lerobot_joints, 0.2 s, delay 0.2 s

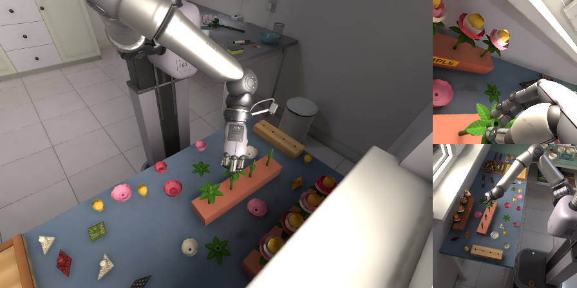R joints 133 25 36 108 -95 -68 122, 517 -145 139, 0 0 -100, 66 -75 0, 8, tips 12 25 105, 20 46 106, 5 46 105, -8 34 53. Torso joints 704. Base. Camera 723 -423 549, -51 50 -70, 66 75 6
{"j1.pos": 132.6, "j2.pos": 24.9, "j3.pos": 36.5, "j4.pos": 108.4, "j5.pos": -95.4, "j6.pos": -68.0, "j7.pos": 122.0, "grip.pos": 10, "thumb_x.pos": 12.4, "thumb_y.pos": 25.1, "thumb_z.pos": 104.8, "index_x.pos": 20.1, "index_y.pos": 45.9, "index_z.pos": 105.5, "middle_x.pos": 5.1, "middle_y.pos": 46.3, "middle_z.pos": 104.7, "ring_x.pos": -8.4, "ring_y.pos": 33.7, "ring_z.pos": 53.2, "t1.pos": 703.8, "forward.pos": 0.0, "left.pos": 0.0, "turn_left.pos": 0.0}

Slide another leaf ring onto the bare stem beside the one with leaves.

{"j1.pos": 131.2, "j2.pos": 23.9, "j3.pos": 36.1, "j4.pos": 107.1, "j5.pos": -94.7, "j6.pos": -68.5, "j7.pos": 124.5, "grip.pos": 0, "thumb_x.pos": 12.7, "thumb_y.pos": 28.0, "thumb_z.pos": 104.2, "index_x.pos": 19.5, "index_y.pos": 43.5, "index_z.pos": 104.7, "middle_x.pos": 5.1, "middle_y.pos": 45.7, "middle_z.pos": 104.4, "ring_x.pos": -8.4, "ring_y.pos": 33.7, "ring_z.pos": 53.1, "t1.pos": 703.8, "forward.pos": 0.0, "left.pos": 0.0, "turn_left.pos": 0.0}
